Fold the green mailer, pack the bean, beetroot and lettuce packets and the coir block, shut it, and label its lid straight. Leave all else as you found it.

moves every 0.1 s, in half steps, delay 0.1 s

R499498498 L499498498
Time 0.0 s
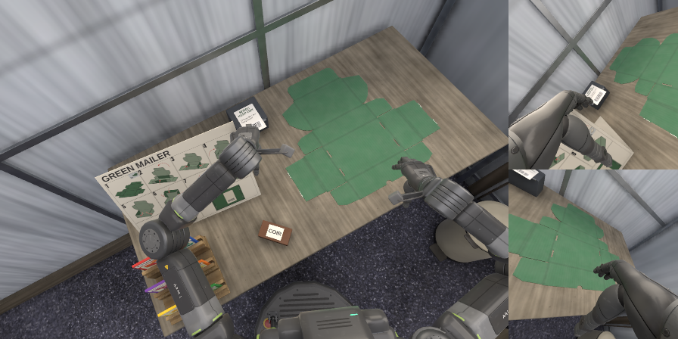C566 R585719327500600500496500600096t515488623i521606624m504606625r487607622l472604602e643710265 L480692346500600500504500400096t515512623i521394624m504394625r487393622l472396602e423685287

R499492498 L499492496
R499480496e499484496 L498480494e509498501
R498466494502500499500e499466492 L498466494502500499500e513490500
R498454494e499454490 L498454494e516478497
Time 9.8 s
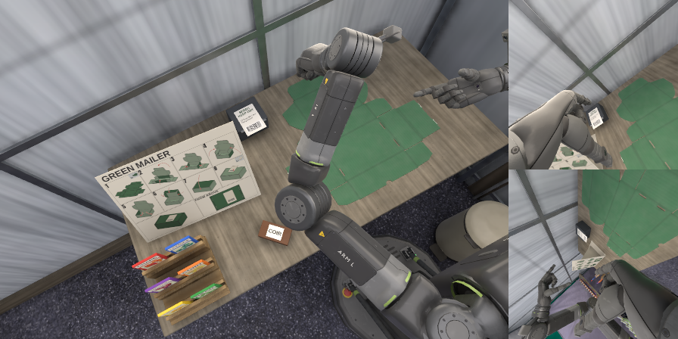C566 R594657369414453482451586509072t515488623i516605624m506544575r490540566l479539560e720672347 L524652373500600500544500410072t515512623i516395624m506456574r490460566l479461560e510656297

R501474563380528538500e498506501
R508500571381528534500
R513522574379530530500
R518546570381532528500
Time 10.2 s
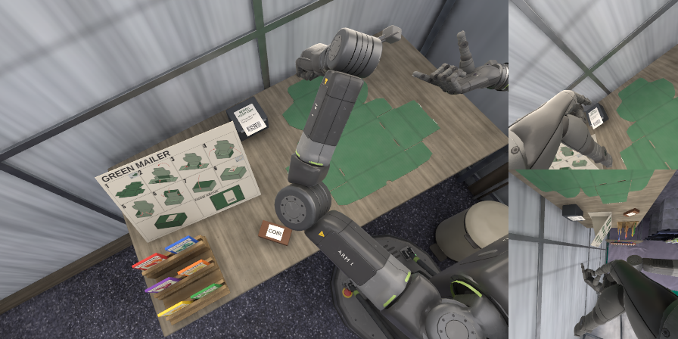C566 R596653386432445548427553457072t515488623i516605624m506544575r490540566l479539560e719673347 L524652373500600500544500410072t515512623i516395624m506456574r490460566l479461560e510656297

R522568562382532525500
R523586547387532519500
R526600534388534517500e497508499
R526604517395534514500e497510499
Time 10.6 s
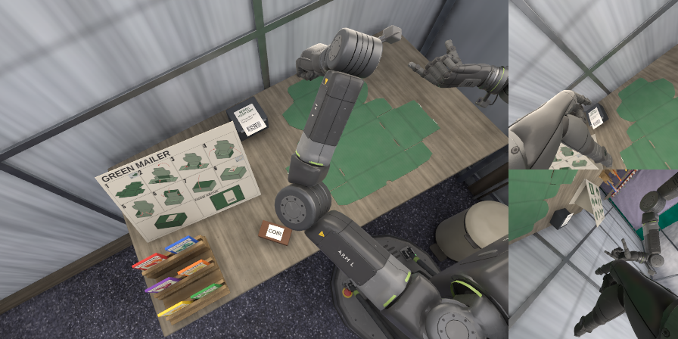C566 R602671401454498589411499454072t515488623i516605624m506544575r490540566l479539560e719674347 L524652373500600500544500410072t515512623i516395624m506456574r490460566l479461560e509656297

R528610502401534511500
R529606486408534506500
R528600474415534502500
R526590464422532500500
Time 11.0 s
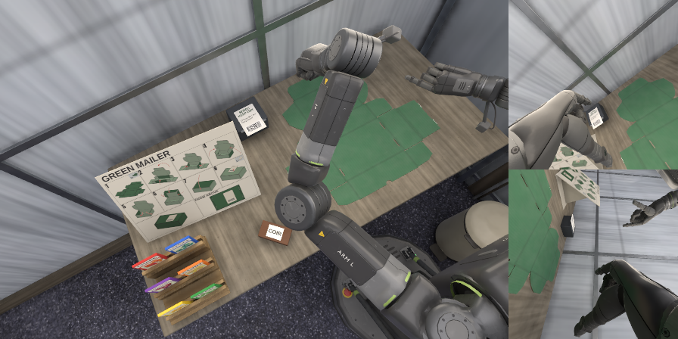C566 R608696400474557578405471490072t515488623i516605624m506544575r490540566l479539560e719676346 L524652373500600500544500410072t515512623i516395624m506456574r490460566l479461560e509656297

R525580459430528497500
R521566455440524496500
R516552457450520495500
R511540461458516494500
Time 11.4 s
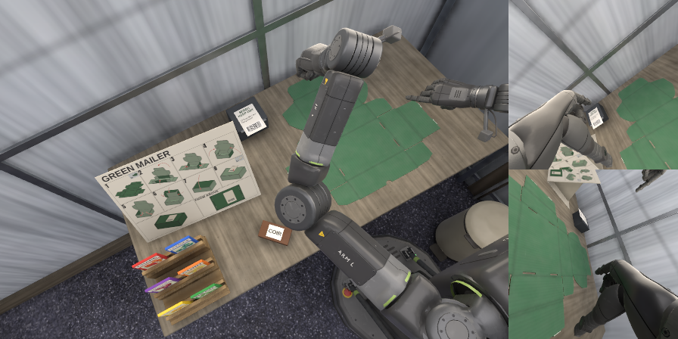C566 R614714391488588546406475522072t515488623i516605624m506544575r490540566l479539560e719677346 L524652373500600500544500410072t515512623i516395624m506456574r490460566l479461560e510656297

R508528466469512495500e496494506
R506520473477508495500
R504512480484506497500
R500506487491504499500
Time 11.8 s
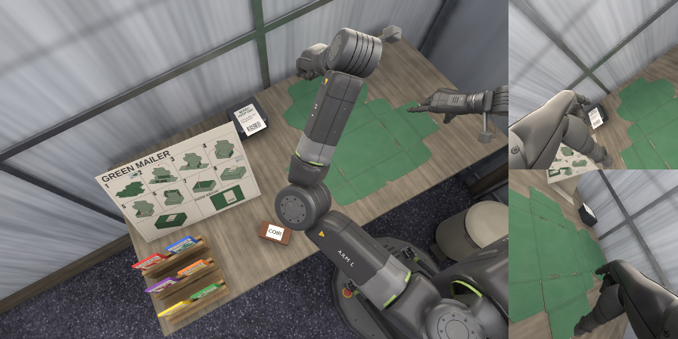C566 R616721384494596527407485534072t515488623i516605624m506544575r490540566l479539560e718676347 L524652373500600500544500410072t515512623i516395624m506456574r490460566l479461560e510656297

hold
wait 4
R499496496
R498496494
hold
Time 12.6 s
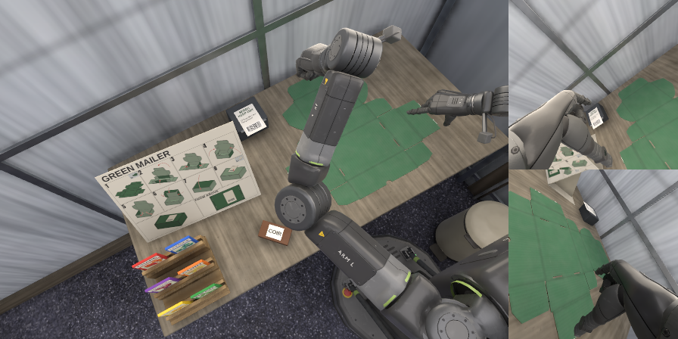C566 R616721383495597525408486536072t515488623i516605624m506544575r490540566l479539560e718676347 L524652373500600500544500410072t515512623i516395624m506456574r490460566l479461560e510656297

hold
L500504494500502500500
R503508495t500506501i500495501 L505538477504514505500t500494501i500505501e469524468
R503518491498500501500t500511501i500489501 L509576457505526509500t500489501i500511501e451556444
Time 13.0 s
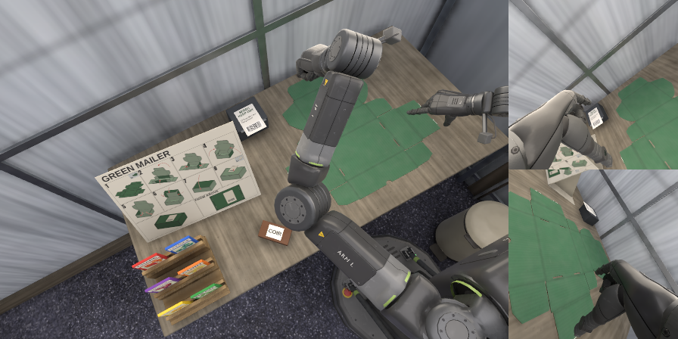C566 R616721383495597525408486536071t515488623i516605624m506544575r490540566l479539560e718676347 L525653372499600501543501410072t515512623i516395624m506456574r490460566l479461560e509656297

R503522489t500511501i500489501 L510598444505532509500t500489501i500511501e449576432
R501520489t500511500i499488496 L511598444505534509500t500489500i499512496
R503522491t500511494i499487487 L514598445506534511500t500489494i499513487
R503524491t500512486i501486483 L514600445506534511500t500488486i501514483
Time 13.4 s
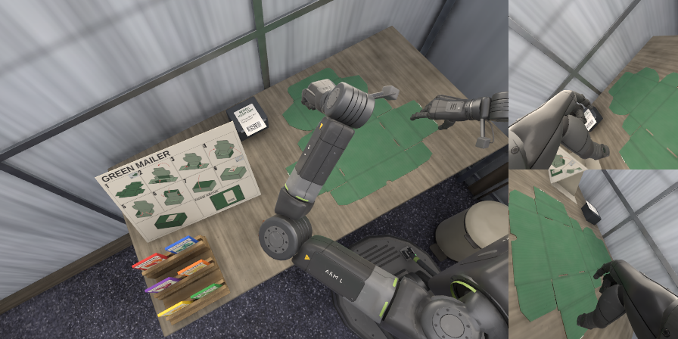C566 R617727381494597524408486536045t515504624i515586621m506544575r490540566l479539560e719678346 L527676361491599507518508402045t515496624i515414621m506456574r490460566l479461560e498674280

R503524491t501511483i501494490 L514598445505534509500t501489483i501506490
R503522491499498498500t500504491i501497494 L513596448505534509500t500496491i501503494e483564415
R503522491t499501497i499500499 L513596448506534511500t499499497i499500499
R503520491500500500500t499503500i500497499m500500498r500500499l500500499 L513598448506532511500t499497500i500503499m500500499r500500499l500500499
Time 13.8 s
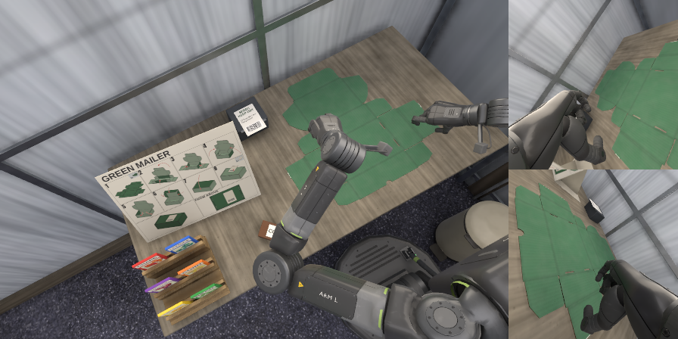C566 R618731379495597523407487535032t516514609i516578609m506544575r490540566l479539560e719679345 L530694351487598512495512401032t516486609i516422609m506456574r490460566l479461560e494684266

R503520491t500501498i500500499m500500499r500501500l500499500 L513598450505528509500t500499498i500500499m501500500r499500500l500501500
R504518492t500501500i500498499r500501500 L513594454504522505500t500499500i500502499m501500500
R504518492t501504500i501495498m500500498r500500498l500500498 L511590463501514504500t501496500i501505498m500500498r500500498l500500498
R504520492t501501499i500501500m500500501r500499500l500501500 L512588471t501499499i500499500m499500500r501500500l500499500
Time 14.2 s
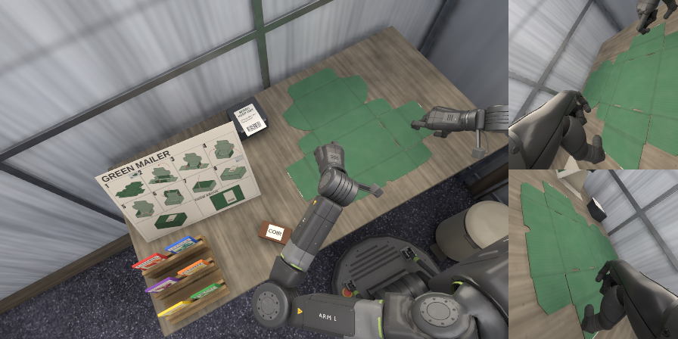C566 R618736378495597524407486535030t515515609i516577608m506544574r490541566l479539560e720681344 L532715342484597519476514404030t515485609i516423608m507456574r490460566l479461560e493692248

R504522492i500502500 L513588475500502500500i500498500
R503520495l501500501 L513588475r500500501l500500501
R502518493t500499499 L512590473t500501499m500500501
R502516493 L511582475
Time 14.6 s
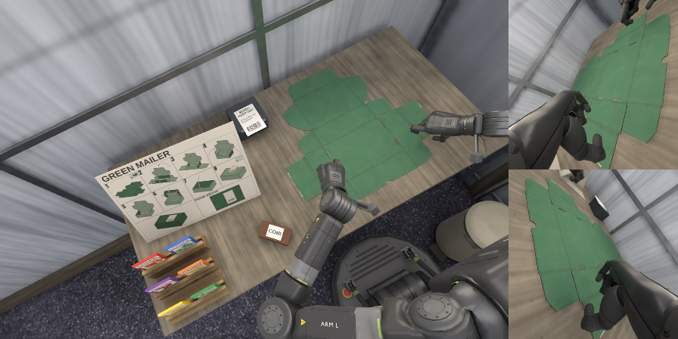C566 R619741377495597524407486535029t516517607i516578607m506544574r490540566l479539559e720682343 L535734336484597519474514404029t516483607i516422607m506456574r490460566l478461559e495698238

R503510495 L508552485
R501504497 L503518495
hold
hold
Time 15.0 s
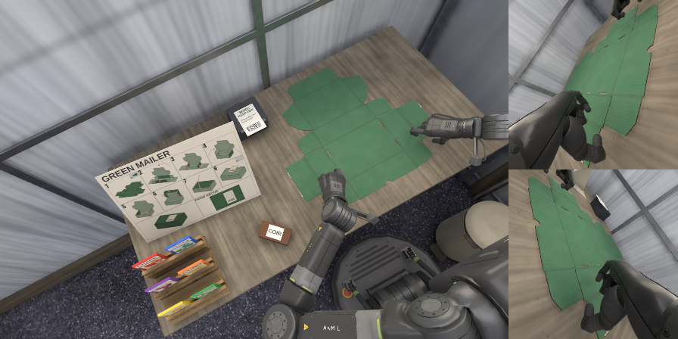C566 R619743376495597524407486535029t516516607i516578607m506544574r490540566l479539559e720683343 L536743334484597519474514404029t516484607i516422607m506456574r490460566l478461559e498702234

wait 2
R500500500 L499496498
R501500502
hold
L498498501
hold
